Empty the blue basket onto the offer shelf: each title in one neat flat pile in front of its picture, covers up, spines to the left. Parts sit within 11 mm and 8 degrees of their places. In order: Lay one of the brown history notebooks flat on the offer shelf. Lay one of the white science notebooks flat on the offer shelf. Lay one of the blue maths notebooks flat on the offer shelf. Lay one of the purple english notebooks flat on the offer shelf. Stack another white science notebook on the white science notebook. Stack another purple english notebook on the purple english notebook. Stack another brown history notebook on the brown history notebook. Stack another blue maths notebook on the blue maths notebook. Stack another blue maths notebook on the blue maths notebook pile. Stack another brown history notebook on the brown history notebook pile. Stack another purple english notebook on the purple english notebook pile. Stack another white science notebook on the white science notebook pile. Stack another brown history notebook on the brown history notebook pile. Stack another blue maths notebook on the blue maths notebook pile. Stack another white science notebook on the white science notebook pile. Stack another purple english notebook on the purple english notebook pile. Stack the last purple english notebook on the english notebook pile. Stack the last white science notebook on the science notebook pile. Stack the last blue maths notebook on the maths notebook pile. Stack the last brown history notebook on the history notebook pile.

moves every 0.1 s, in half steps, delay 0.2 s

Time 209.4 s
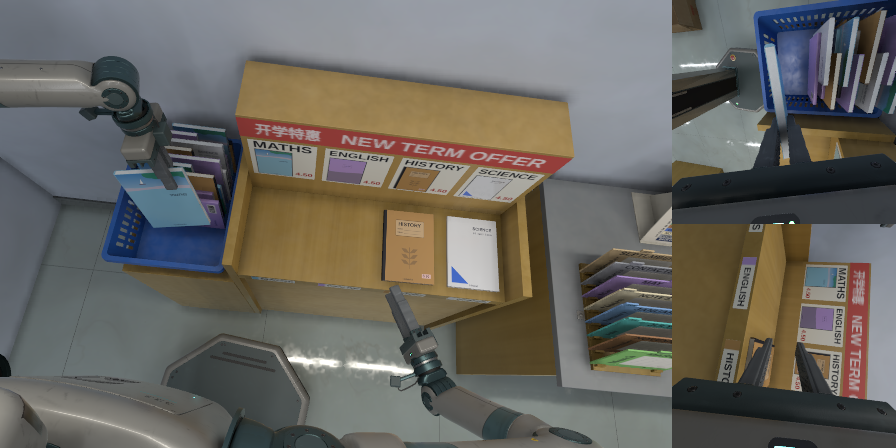C570 R553762298463510592503401512040e600678214 L431718347515594470496531595012e342642341

R356468500544486511500e447598543 L615502467449474479500
R356466504546492509500e437600542 L611502467451474479500
R354466504546496507500e429602544 L605502469452474481500
R354466508546498503500e421600546 L583500476462478483500
R354466510546498501500e413594548 L558500483472484489500
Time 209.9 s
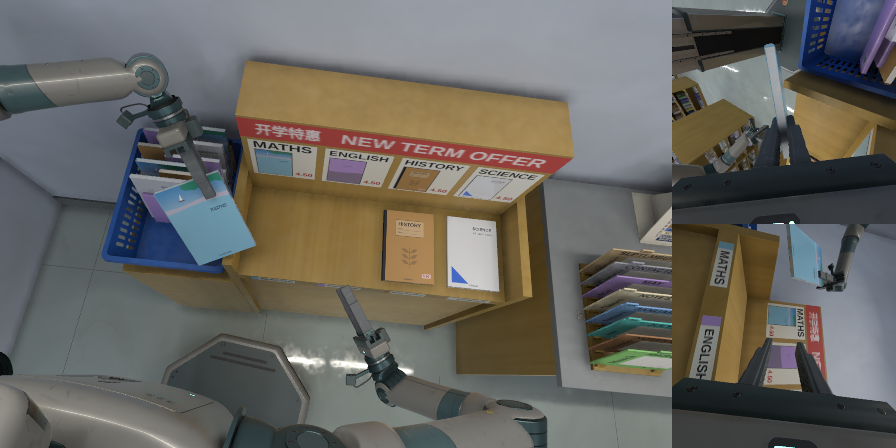C570 R520755299453476585511403479040e588700224 L456718340538571441487568573012e355658344

R358466513546498501500e409586552 L530498491486492494500
R364468513542496501500e409576554 L512498494
R390472509534496501500e427558546 L502498496498500498500
R422480508524496501500e447536535
R458490503
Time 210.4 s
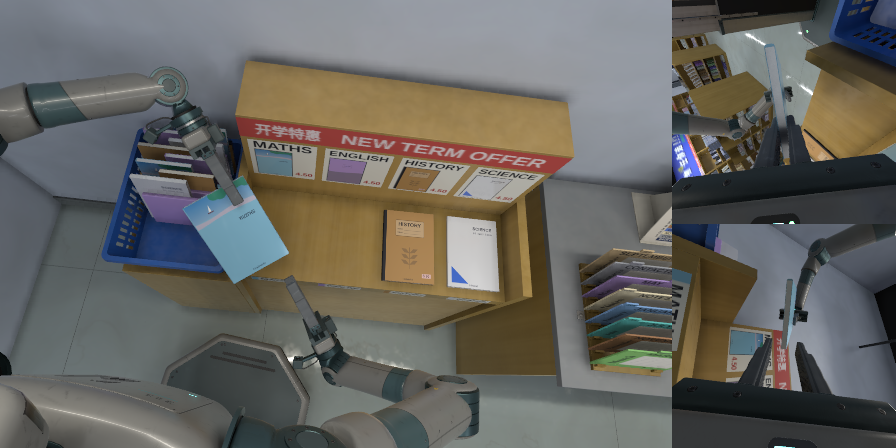C570 R489748302452448571513416447040e569719235 L466718338548558434486579560012e359664344

R482494500 L498496498498500500500
hold
R500498498500500498500
hold
hold
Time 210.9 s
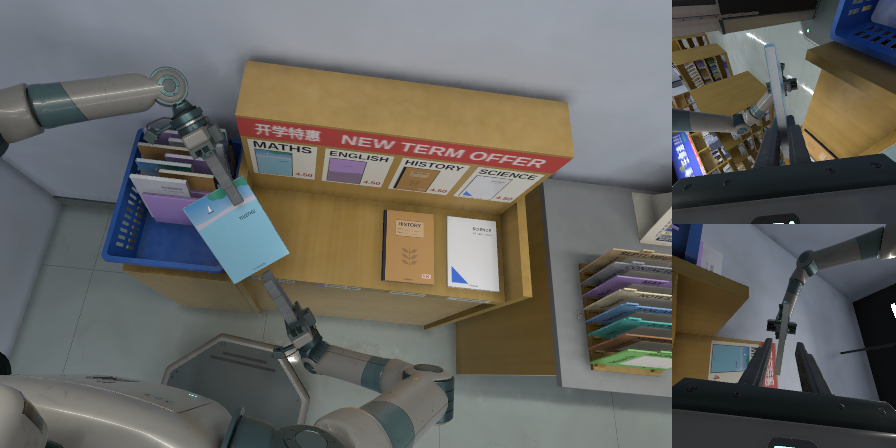C570 R481746302452442566514421441040e565721237 L466718338548558434486579559012e359664344

R484484520
R467470539502502502500
R457454555
R457454553
R471466535
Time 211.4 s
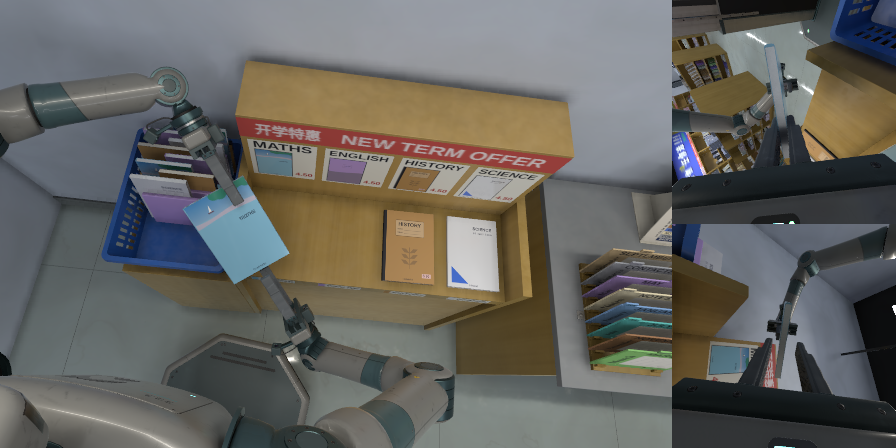C570 R478743307452442566514421440040e564721240 L466718338548558434486579559012e359664344

R488482516500500500460
hold
hold
hold
L498498498500500500518
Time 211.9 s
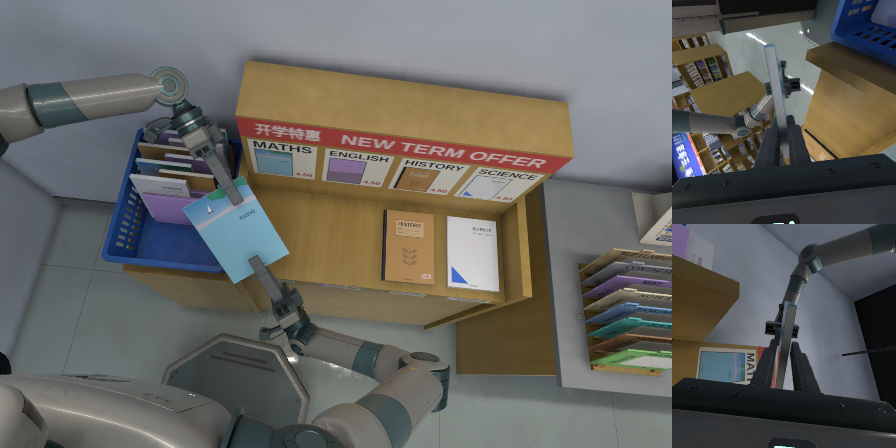C570 R473738313452442566514421440012e563721242 L466718338548558434486579559012e359664344

R498500498500500500500
hold
hold
R500496496 L498498498500500500540
R506504490500502500500 L492490508
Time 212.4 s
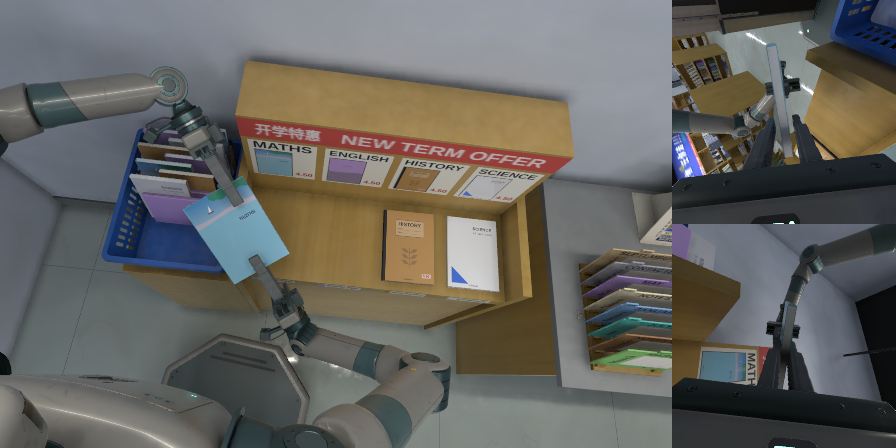C570 R473738313452442566513421441012e563721242 L466718338548558434486579560030e359664344

R516514482496504500500 L481482522
R528528483486510502500e509500476 L467480535508500504500
R536536487476518501500 L459492543516500510500
R538538503464526501500 L455522539530504519500e494456508
R538534515458532501500 L457554529541508525500e498456508
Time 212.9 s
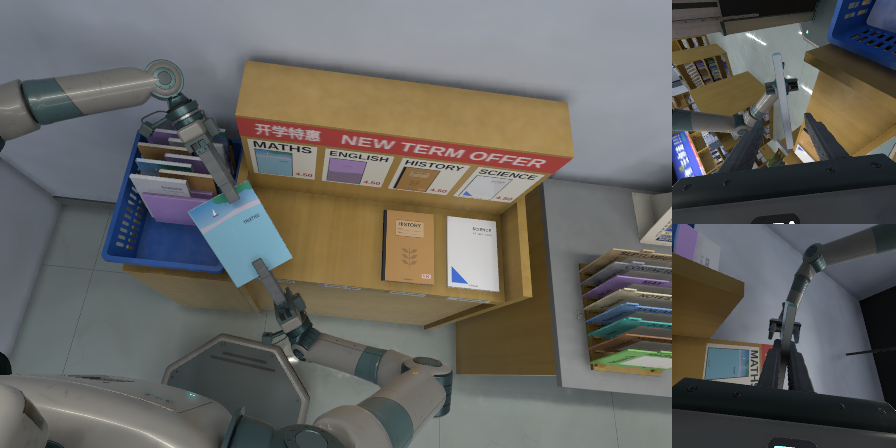C570 R476741311454445570512418443012e564721239 L463716341548559435486579560070e358662344

R535530527454534501500 L461576523551512525500e502460508
R533528533452534501500 L463584521555512525463
R531526541452534501500 L461586521555508527500
R527526545454534503500e492506488 L461582523553502529500
R521532547456532501500 L461580521551494535500
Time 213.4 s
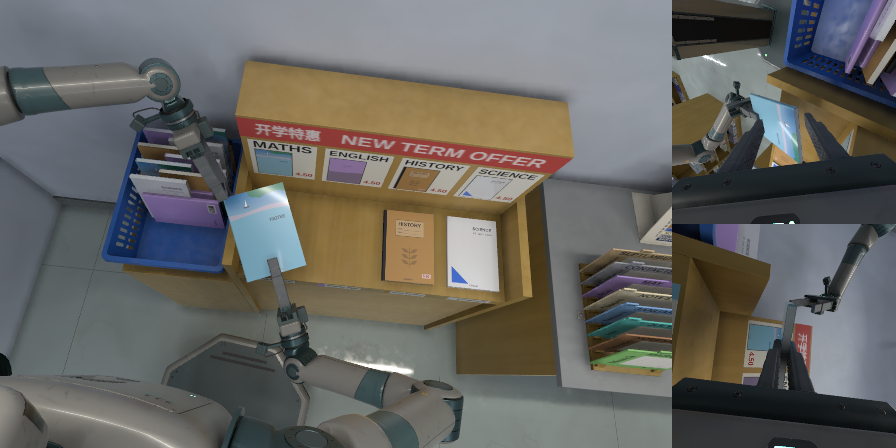C570 R485750316477477595501403477012e568721227 L454730349531586459478549585043e356652345

R509542544456530501500 L461578521547488537500
R491560536458528501500 L468580519539484535500
R477572527464526501500 L472576515531486531500e558506511
R472566517474520501500 L482564510522492521500
R476550511482514500500 L488546504
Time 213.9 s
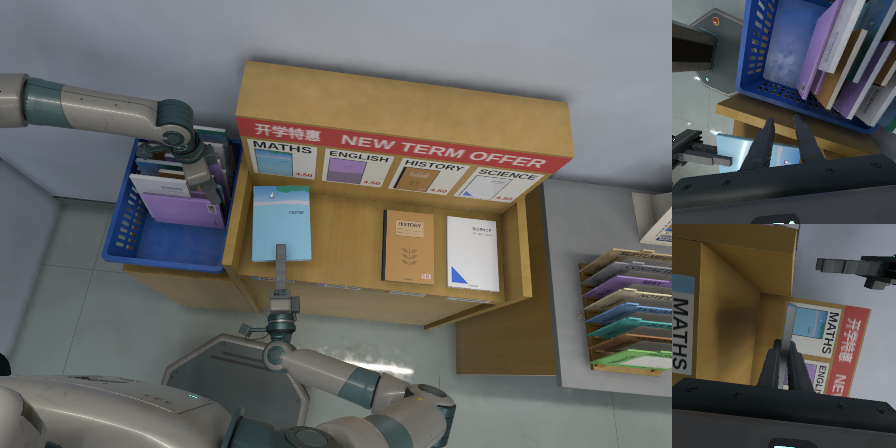C570 R488759325499510599500401510012e563725227 L446747354509599491466512593033e362649347

R486526504 L494524500
L498510498
hold
hold
hold
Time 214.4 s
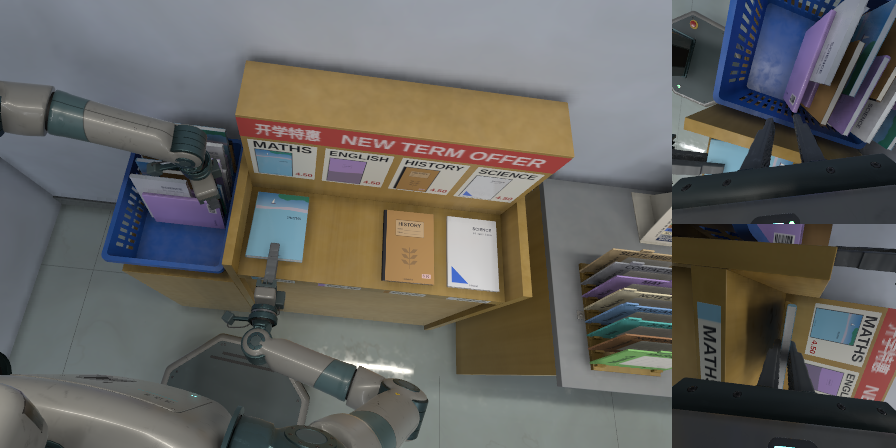C570 R484770328510525596502403525012e552731230 L443757355500600500462500593033e368652348

hold
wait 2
R500494500
hold
hold
R498496498
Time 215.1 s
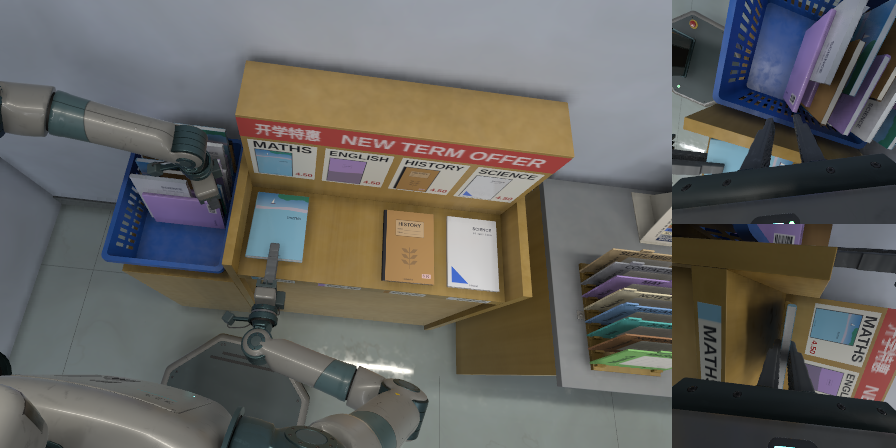C570 R484770328509525596502403524012e552731230 L444757355500600500462500593033e368652348

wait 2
R500504500e498498508 L500510506500524500500
R500512500e496498510 L500524514500550500500
L501546522500570500500
R500506500500500500540 L501564524502574500500
R500502500500500500540 L500580516502552500500
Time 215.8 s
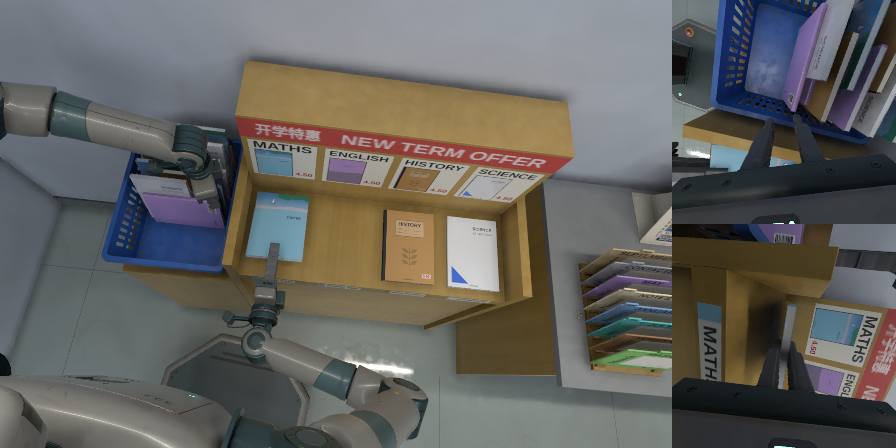C570 R484771329509524597502403524012e552731231 L444760357500600500480500598033e370653348

R500502498498500500535 L500584506502526500500
R500504496480502502500 L498580498e522554491
R500508492460502505500 L498566492e520542492
R500508490446500507500 L496542482
R496508484444498507500 L495524474
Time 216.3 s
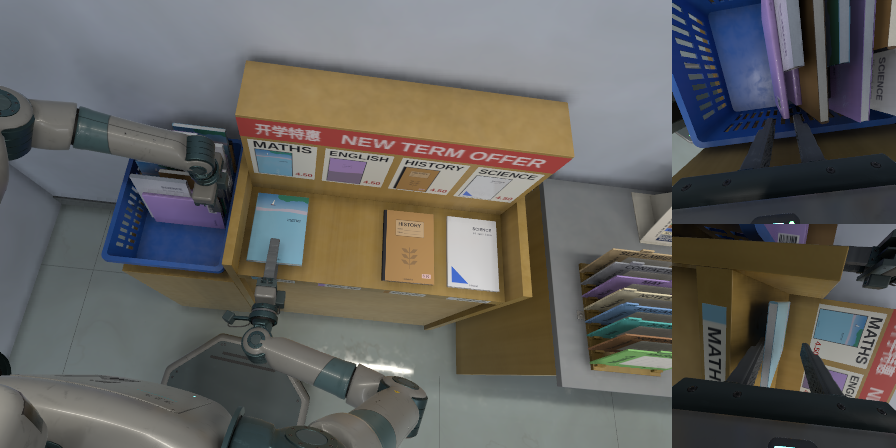C570 R484772329510531595503405531058e553730232 L444778360500600500510500600033e374664346

R495504472458498503500 L477518477
R493502458472498501500 L456522485
R493502446 L446522493
R493498444496500502482e505500478 L450518499
R495494456502502502500 L468512499
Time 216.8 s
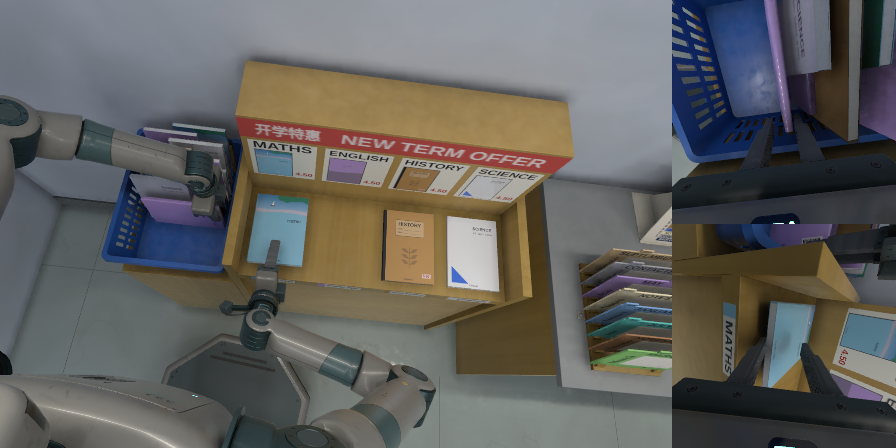C570 R484774323508560579505420560058e556728235 L439785356500600500509500600033e370667345

R499488472506502506500 L484506500500500500467
R499478478510502510500
R501468476516504512500
R501460472522506515500
R501458470526506515500 L500494496
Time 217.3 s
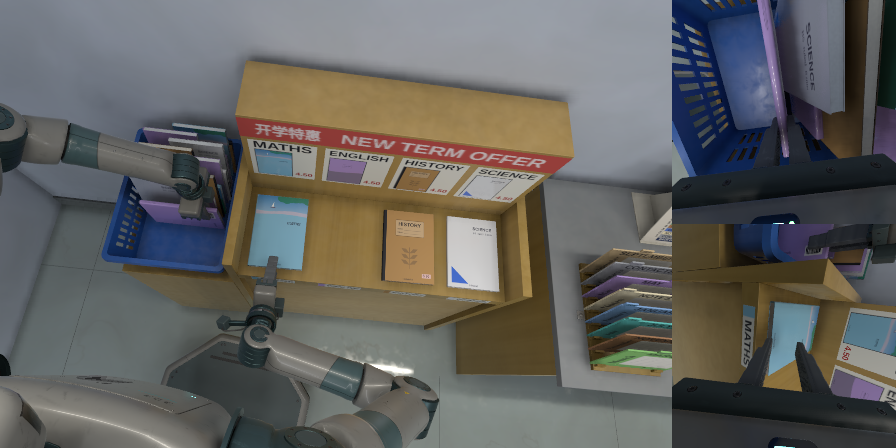C570 R483771315506559581510419558040e558728228 L433787356500600500510500600012e367668344

R501456472530508513500 L500480492
R501456476530508511500 L498460484
R502458480532510509500 L497426472e484450510
R504458486532510509500 L495394458
R506460490532508511500 L495372448
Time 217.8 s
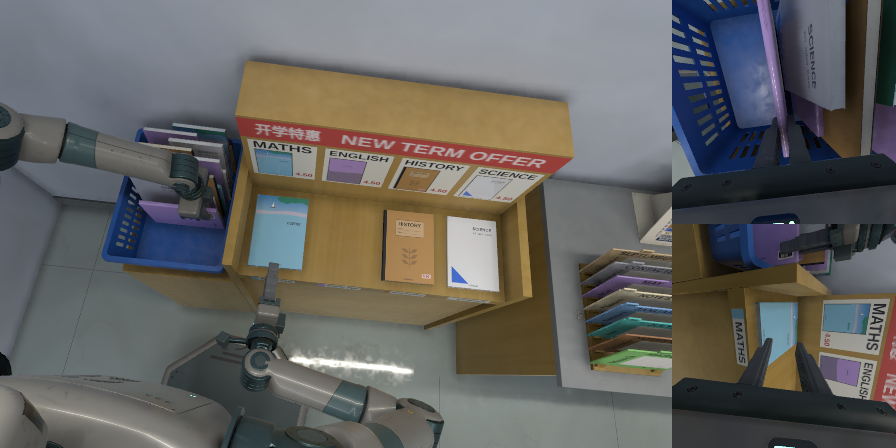C570 R483762309506542591521411540040e558728217 L433783355500600500509499600012e364664345

R506460492530506511500e500502484 L495362442
R508462492530504511500e502500490 L497360442500506500500
R506462494528504513500 L501360442504514498500
R504464494526502515500 L511362440512530492500e478414499
R502464494524500517500 L523366441520546486500e480416498
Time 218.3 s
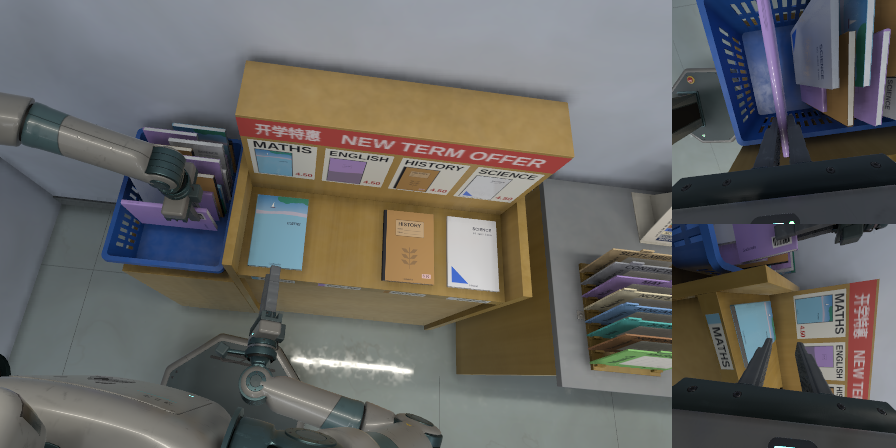C570 R485754308508520598530406517040e558729212 L433754343501600502511498599012e356646346

R502464492522496519500 L537378441526558481500e488428496
R500466494520494520500 L549396445531566479500e494442498
R500466494517492522500 L567430456531570479500
R500466496515492524500 L583460464533572477500
R500468498513490526500 L595486470533570477500
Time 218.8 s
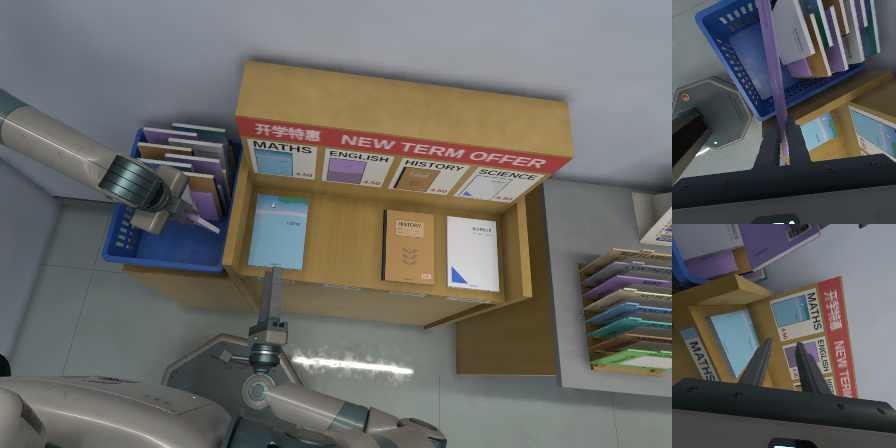C570 R485746306505504600544410502040e560727211 L440728331518597517547476585012e354631345

R498468498513490528500 L599498470533570475500
R496468498513490528500 L601502470533570475500
R496466496511492528500 L601504468535572475500
R496468496511492526500 L597504470535570477500e536532507
R496470496511494524500e508498504 L591502470533564479500e534524507
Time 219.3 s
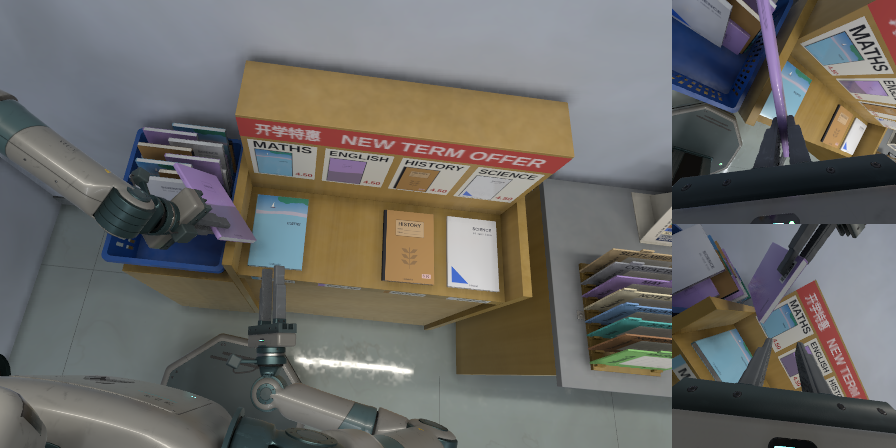C570 R485739306498494600562421496040e564724211 L462725325547585522576448539012e361639347

R498476498510496518500e504498510 L571502476524550483500e528518505
R498482498508498514500 L548500483516534486500
R498490498 L524500491510518492500
hold
hold
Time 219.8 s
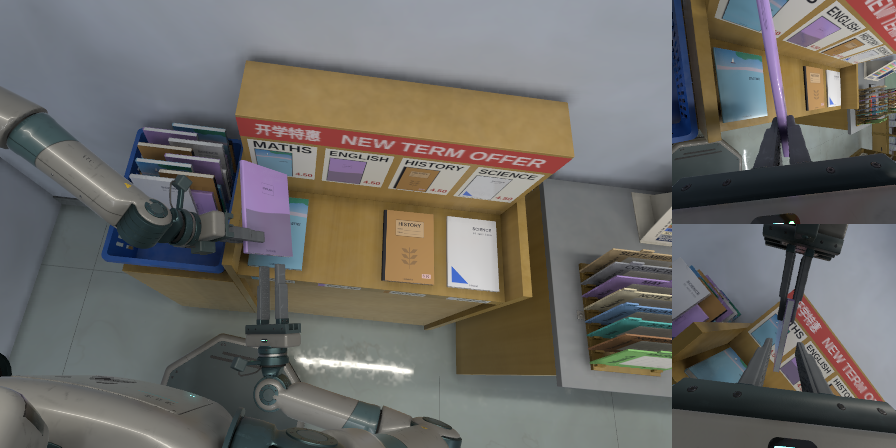C570 R485734306496487599574433494040e565724212 L479726319566574513575434496012e367643348

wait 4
R498500498
hold
hold
hold
R499496528
R499492556500500502500
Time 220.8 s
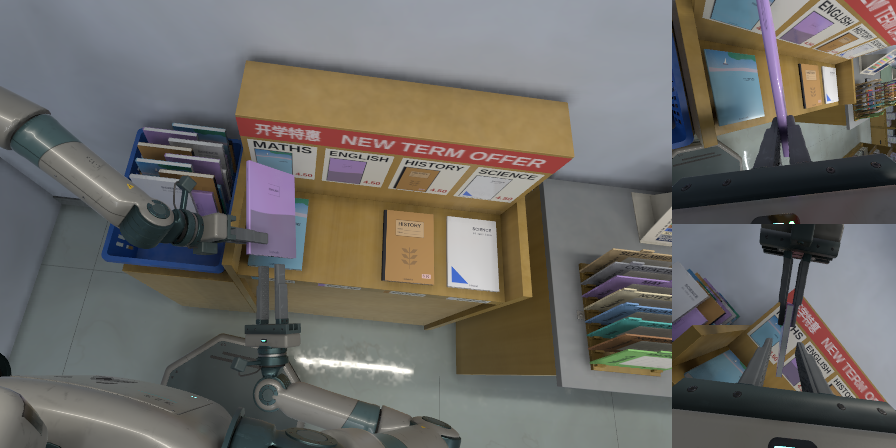C570 R484733306496486599574433494040e565724212 L480726319567573513574433494012e367643348

R496488578
R494488576e491506554
R495490552
R497494524500500500460 L498496498
hold
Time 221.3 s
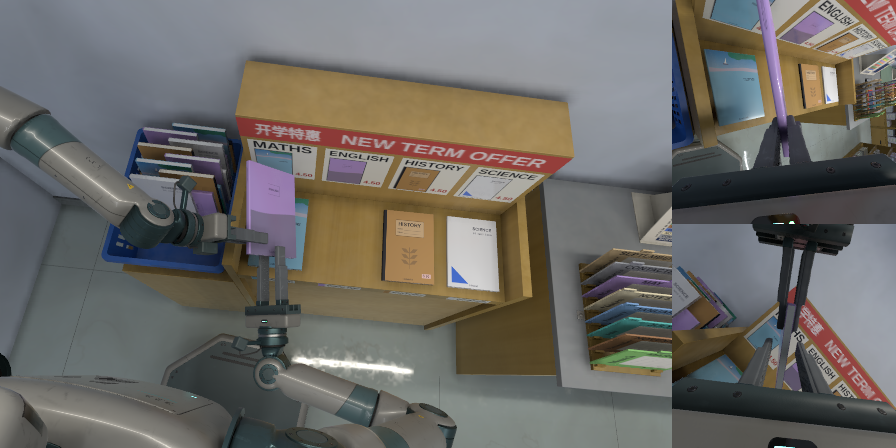C570 R484732319496486599575434493040e563725221 L479727319567573513574433494012e367643348

hold
hold
L500498498500500498518
hold
hold
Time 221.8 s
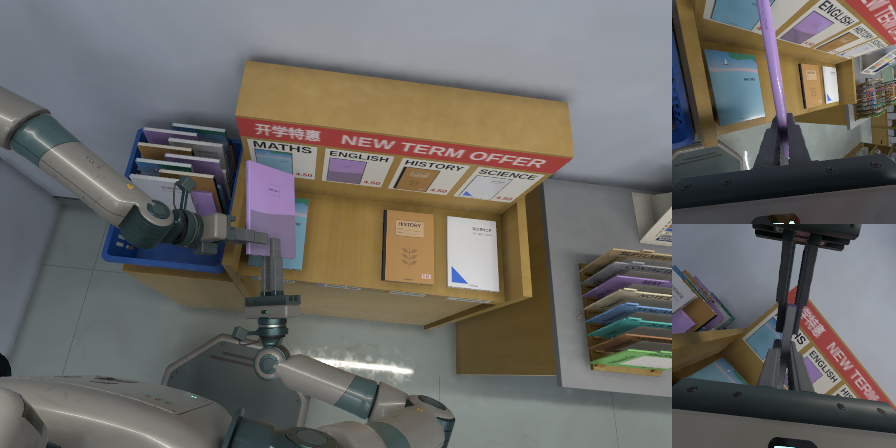C570 R484732321496486599575434494012e563725222 L479727319566574513575434494012e367643348

L498498498
R502496498 L496496498500500500540
R512508498500500496500 L488486496
R530522501498500492500 L472476495500498500500
R562546502491502476500 L446468505496490504500
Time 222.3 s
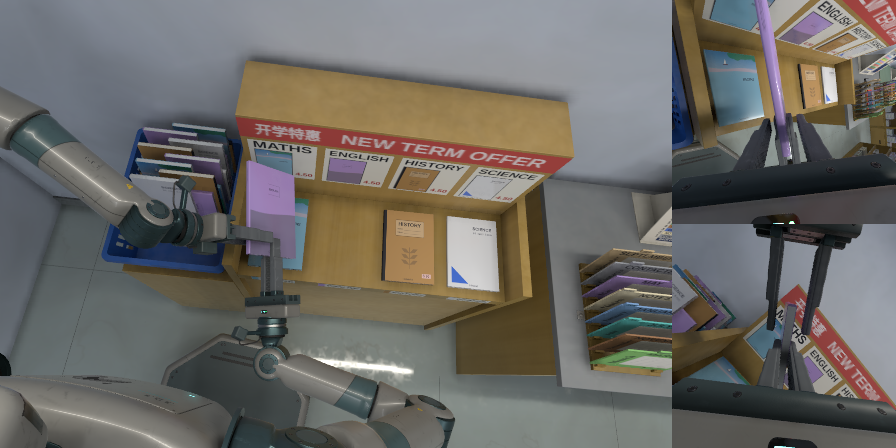C570 R484732321496487599575434494012e563725222 L479726319567573513574433494070e366643348

R594564502483504458500 L420470518492480508500
R618576501475506439500e576434488 L399492544486462512500
R628580499470508429500e574430494 L388516565484446516500
R626584501468508423500e562438500 L382536583484432520500
R620586503468508425500e544452501 L380542591485424522471e452504483
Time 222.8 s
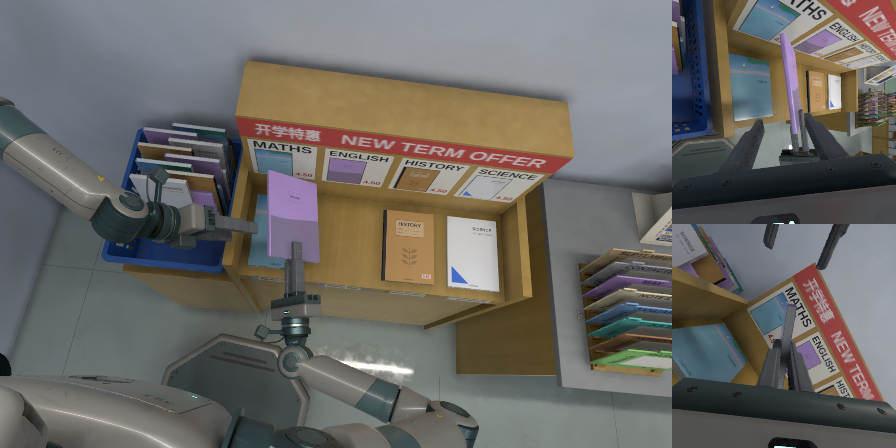C570 R502745322497501600552415502012e577713219 L464722324561577519577437510070e351637345

R606586507474508437500e526470507 L378546591488422520500e458508483
R586584508479506453500 L376546589486422518500e460506483
R558566507487504470500 L376546585482426516500
R536546505492502484500 L376546581476430513500
R516522500 L378546577468436513500
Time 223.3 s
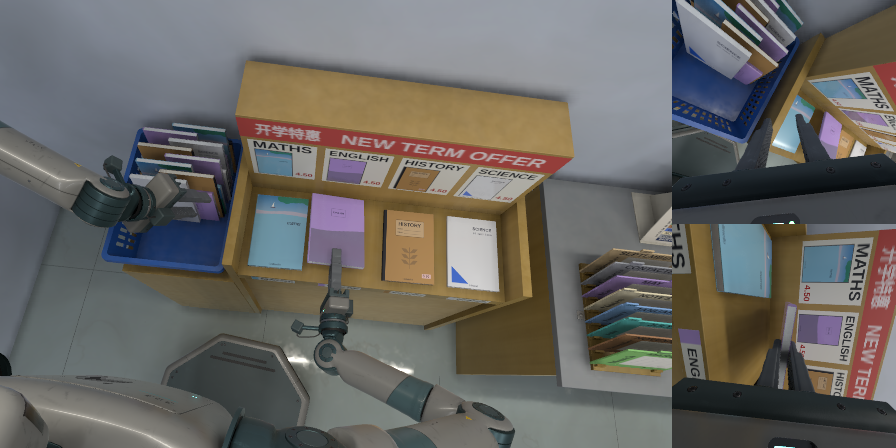C570 R527765323508523597507403522012e583706220 L437732344533588536565452559041e339638340

R506508498 L380546575460440513500
L382544571454444513500
R498498498502500498500 L386544569454448513500
L401548558460456511500
L421552546470464511500e514518508
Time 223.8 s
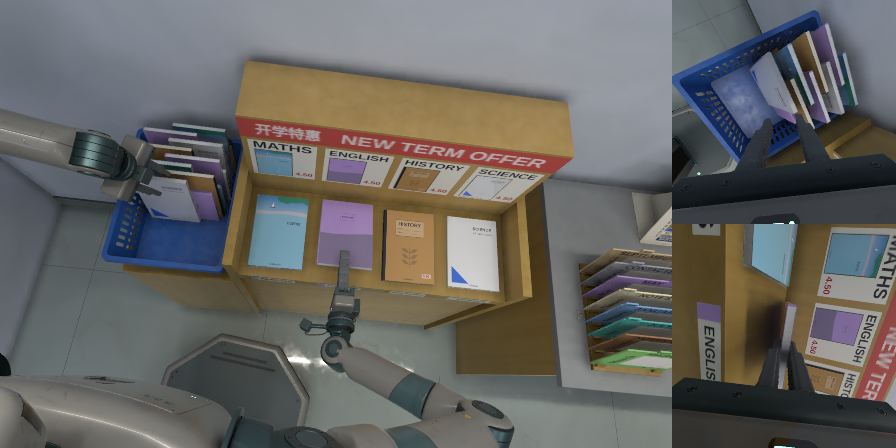C570 R530770324509525596503403525012e583706220 L410743362508598518531480593041e331636336

L449548527482476508500e520524510
R500496498 L476538513492488506500e520520510
L492522502e512512506
hold
hold
